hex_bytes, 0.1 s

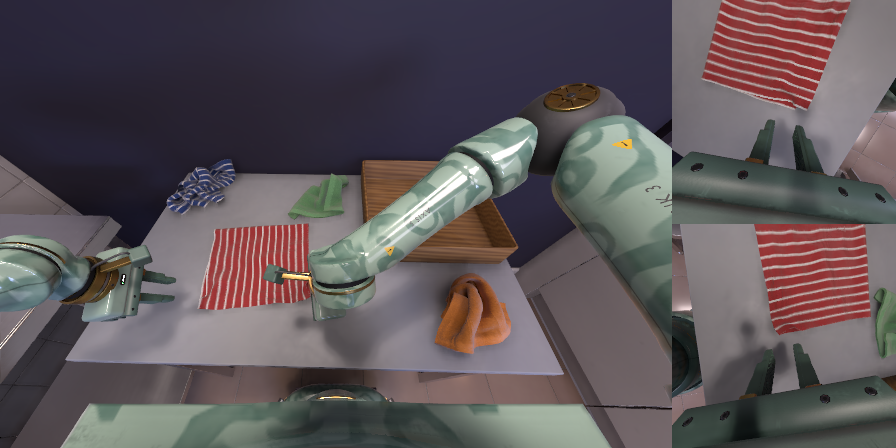R -41 452 180, -24 93 27, -14 -30 94, 27. L -353 452 179, 18 95 27, 21 23 -95, 26. Base. Head 0 52. Camera 1337, 0 79 62, 100 0 0

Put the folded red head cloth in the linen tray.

7AD81C76785180F7AEB867F878178F7B37F17A5B6B800800800800800
